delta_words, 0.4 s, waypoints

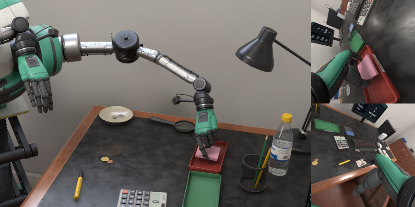R -314 712 1386, 0 100 0, 55 0 -84, 96, tips 15 -12 123, 21 106 124, 4 106 125, -13 107 122, -28 104 102. L 221 949 1512, 35 93 -10, 26 0 96, 47, tips 16 -5 124, 15 -90 125, 6 -45 63, -11 -43 56, -22 -42 51. Camera 986, 2 46 89, 100 -4 0

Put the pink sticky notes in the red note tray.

R right 0 L right 2 down 3 tipaway 0 close 15t501476498i502524499m500500501r500500500l500500500
